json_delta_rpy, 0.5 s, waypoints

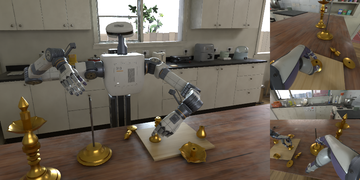R 440 -287 269, 10 63 -77, 99 -16 0, 96, tips 15 -12 123, 21 106 124, 4 106 125, -13 107 122, -28 104 102. L 590 26 50, -48 -38 -79, -63 78 0, 12, tips 14 -29 124, 17 -67 126, 7 -45 63, -10 -43 56, -22 -42 51. Base. Camera 1337 -302 505, -92 28 -29, 29 96 -2

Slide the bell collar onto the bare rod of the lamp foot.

{"right": {"position": {"x": -0.9, "y": -0.4, "z": -0.3}, "thumb": {"thumb_x": -0.1, "thumb_y": 0.1, "thumb_z": 0.0}}, "left": {"position": {"x": -0.2, "y": 0.3, "z": 0.1}, "rotation": {"roll": 0.1, "pitch": 0.1, "yaw": 0.4}, "grip": 0.23, "thumb": {"thumb_x": 0.4, "thumb_y": 7.6, "thumb_z": 0.0}, "index": {"index_x": -2.2, "index_y": -5.1, "index_z": 0.0}, "middle": {"middle_x": 0.0, "middle_y": 0.4, "middle_z": 7.1}, "ring": {"ring_x": 0.1, "ring_y": 2.6, "ring_z": 7.8}, "little": {"little_x": 1.0, "little_y": 2.6, "little_z": 6.8}}, "base": {"forward": 0.0, "left": 0.7, "turn_left": 0.0}}
